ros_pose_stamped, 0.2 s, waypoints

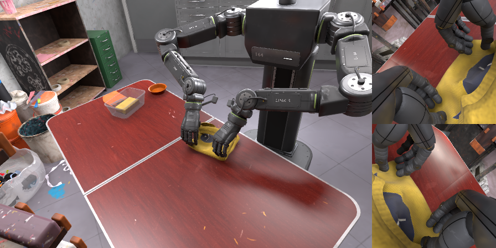R 532 -130 23, 1 0 -100, 93 38 1, 14, tips 12 26 105, 17 52 105, 3 52 105, -11 53 102, -23 55 92. L 531 -16 26, 2 0 -100, -93 38 -2, 12, tips 13 -28 104, 18 -52 105, 3 -53 105, -11 -51 102, -23 -52 92. Base. Camera 1064 292 619, -60 -52 -60, -59 80 -10
right_pose: {position: {x: 0.5318, y: -0.1299, z: 0.0227}, orientation: {x: 0.557, y: 0.830, z: 0.006, w: 0.005}}
right_gripper: {position: 0.0136}
right_thumb: {thumb_x: 0.0124, thumb_y: 0.0261, thumb_z: 0.1046}
right_index: {index_x: 0.0174, index_y: 0.0522, index_z: 0.1052}
right_middle: {middle_x: 0.0029, middle_y: 0.0523, middle_z: 0.1049}
right_ring: {ring_x: -0.0107, ring_y: 0.0528, ring_z: 0.1025}
right_little: {little_x: -0.0232, little_y: 0.0549, little_z: 0.0918}
left_pose: {position: {x: 0.5310, y: -0.0163, z: 0.0257}, orientation: {x: -0.558, y: 0.830, z: -0.006, w: 0.005}}
left_gripper: {position: 0.0118}
left_thumb: {thumb_x: 0.0127, thumb_y: -0.0278, thumb_z: 0.1038}
left_index: {index_x: 0.0177, index_y: -0.0515, index_z: 0.1049}
left_middle: {middle_x: 0.0033, middle_y: -0.0528, middle_z: 0.1045}
left_ring: {ring_x: -0.0107, ring_y: -0.0508, ring_z: 0.1018}
left_little: {little_x: -0.0231, little_y: -0.0518, little_z: 0.0918}
base: {forward: 0.0000, left: 0.0000, turn_left: 0.000}

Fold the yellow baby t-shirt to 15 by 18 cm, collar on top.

right_pose: {position: {x: 0.5376, y: -0.1297, z: 0.0220}, orientation: {x: 0.558, y: 0.830, z: 0.011, w: 0.007}}
right_gripper: {position: 0.0137}
right_thumb: {thumb_x: 0.0131, thumb_y: 0.0256, thumb_z: 0.1047}
right_index: {index_x: 0.0174, index_y: 0.0523, index_z: 0.1058}
right_middle: {middle_x: 0.0038, middle_y: 0.0525, middle_z: 0.1050}
right_ring: {ring_x: -0.0107, ring_y: 0.0527, ring_z: 0.1025}
right_little: {little_x: -0.0231, little_y: 0.0547, little_z: 0.0917}
left_pose: {position: {x: 0.5368, y: -0.0161, z: 0.0250}, orientation: {x: -0.558, y: 0.830, z: -0.008, w: 0.005}}
left_gripper: {position: 0.0000}
left_thumb: {thumb_x: 0.0133, thumb_y: -0.0372, thumb_z: 0.1010}
left_index: {index_x: 0.0177, index_y: -0.0473, index_z: 0.1041}
left_middle: {middle_x: 0.0033, middle_y: -0.0509, middle_z: 0.1045}
left_ring: {ring_x: -0.0106, ring_y: -0.0486, ring_z: 0.1017}
left_little: {little_x: -0.0230, little_y: -0.0497, little_z: 0.0918}
base: {forward: 0.0007, left: 0.0000, turn_left: 0.000}
